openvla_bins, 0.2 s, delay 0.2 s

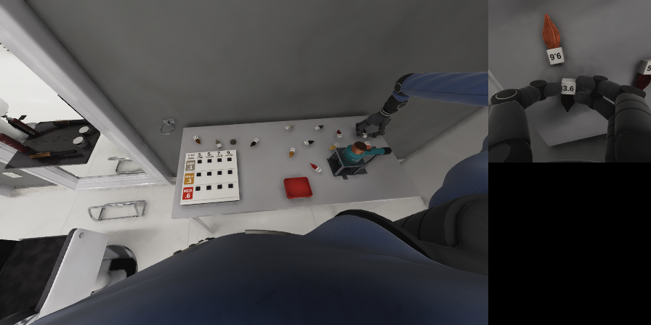R 759 -173 1047, 0 51 86, -95 -27 16, 19, tips 0 -24 159, 15 19 160, -15 18 160. Base. Head -9 59. Camera 1662, -1 -51 -86

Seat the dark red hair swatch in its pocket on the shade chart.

88 129 107 127 115 106 7 128 128 128 128 128 128 128 128 128 128 128 128 128 128
